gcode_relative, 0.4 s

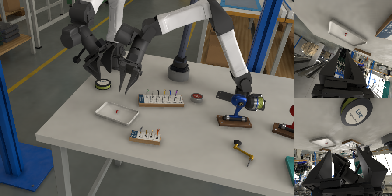R 303 -221 86, -1 70 -71, -100 0 1, 75. L 361 -101 80, 74 1 -67, -21 95 -22, 20. Camera 1162 315 613, -79 -31 -53, -41 91 7

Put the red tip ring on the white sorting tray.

T2 G91 G1 X-7.4 Y0.4 Z5.2 A0.3 B0.2 C0.1 S20.2
